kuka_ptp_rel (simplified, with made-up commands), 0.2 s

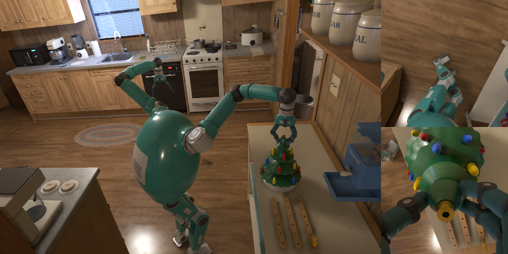R joints 135 16 92 99 64 101 142, 380 -476 278, 0 0 -100, 61 -79 0, 29, tips 0 -24 145, 12 23 147, -12 22 147. L joints 75 146 -54 111 -52 93 -32, 237 524 270, 0 0 -100, 89 -46 0, 126, tips 0 75 145, 12 -74 147, -12 -74 147. Torso joints 435. Base. Camera -457 -1080 1000, 41 74 -53, 83 -55 -12

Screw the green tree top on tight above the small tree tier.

R: PTP_REL {A1 0.65, A2 0.33, A3 -0.69, A4 -1.04, A5 -0.67, A6 0.87, A7 0.38}
R: GRIP(33.3)
R: SET_thumb({thumb_x 0.0, thumb_y -2.6, thumb_z 0.3})
R: SET_index({index_x 0.0, index_y 3.1, index_z 0.4})
R: SET_middle({middle_x 0.0, middle_y 2.8, middle_z 0.4})
